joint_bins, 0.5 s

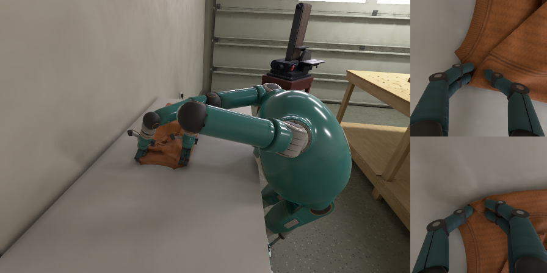R joints 122 3 -86 25 -104 76 -40, 691 78 20, 39 -16 -91, -1 -99 17, 21, tips 0 -19 145, 12 18 146, -12 19 146. L joints 131 51 -102 115 -94 69 13, 482 72 19, 22 6 -97, 19 -98 -2, 20, tips 0 19 145, 12 -17 147, -12 -21 146. Torso joints 368. Base. Camera 283 892 622, 10 -87 -49, -99 -14 4

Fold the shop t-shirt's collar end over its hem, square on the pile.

128 126 126 124 127 131 124 14 128 132 128 128 123 128 128 124 128 129 121 128 123 130 133 129 0 128 123 128 128 133 128 128 131 128 128 128 128 128
